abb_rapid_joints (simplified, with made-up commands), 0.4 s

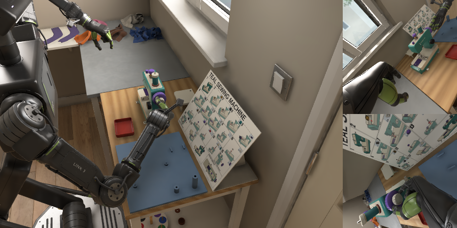R joints 35 21 -44 96 64 -51 113, 500 75 170, -1 100 0, 55 1 -84, 23, tips 15 20 124, 15 73 126, 6 44 74, -10 41 66, -21 39 60. L joints 3 136 -55 110 -144 -37 -118, 330 494 256, 16 -7 -99, -89 42 -17, 29, tips 15 -16 124, 15 -77 125, 6 -43 74, -10 -40 66, -21 -39 60. Torso joints 423. Base. Camera 259 -878 930, 22 73 -64, 95 -30 -1
T_ROB_R: MoveAbsJ [34.9,20.6,-44.4,95.8,64.4,-51.3,112.6], v10, fine, tool0;
T_ROB_R: g_MoveTo 22.9;
T_ROB_R: Set_thumb [15.1,20.4,123.9];
T_ROB_R: Set_index [15.4,73.0,125.6];
T_ROB_R: Set_middle [6.5,43.6,74.0];
T_ROB_R: Set_ring [-10.0,40.5,66.3];
T_ROB_R: Set_little [-21.4,38.9,59.7];
T_ROB_L: MoveAbsJ [3.3,136.3,-55.4,109.7,-144.2,-37.5,-117.6], v10, fine, tool0;
T_ROB_L: g_MoveTo 28.7;
T_ROB_L: Set_thumb [15.3,-16.4,124.3];
T_ROB_L: Set_index [14.7,-77.1,125.5];
T_ROB_L: Set_middle [6.4,-43.2,73.8];
T_ROB_L: Set_ring [-9.9,-40.5,65.9];
T_ROB_L: Set_little [-20.9,-39.1,59.7];
Set_torso [423.2];
Set_base [0.0,0.0,0.0];

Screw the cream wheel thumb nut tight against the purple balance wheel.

T_ROB_R: MoveAbsJ [30.6,25.3,-54.6,94.9,58.2,-10.7,79.9], v150, fine, tool0;
T_ROB_R: g_MoveTo 23.4;
T_ROB_R: Set_thumb [14.3,20.7,123.9];
T_ROB_R: Set_middle [6.4,43.8,73.4];
T_ROB_R: Set_little [-20.9,38.6,59.8];
T_ROB_L: MoveAbsJ [3.3,136.4,-55.3,109.7,-144.2,-37.5,-117.6], v10, fine, tool0;
T_ROB_L: Set_thumb [15.7,-15.7,124.4];
T_ROB_L: Set_index [14.6,-77.5,125.5];
T_ROB_L: Set_middle [6.4,-43.4,73.7];
T_ROB_L: Set_little [-20.6,-39.2,59.8];
